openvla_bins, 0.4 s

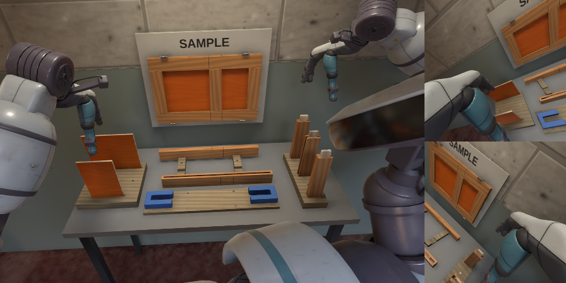R 338 -175 839, 3 81 59, -27 -56 78, 119, tips 21 -14 152, 30 130 154, 6 130 155. L -319 -21 713, 3 81 59, 27 56 -78, 119, tips 22 14 152, 30 -130 154, 6 -130 154. Base. Camera 705, -3 -81 -59

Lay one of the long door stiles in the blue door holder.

128 128 128 128 128 128 255 128 128 128 128 128 128 128 128 128 128 128 128 128 128 128 255 128 128 128 128 128 128 128 128 128 93 164 97
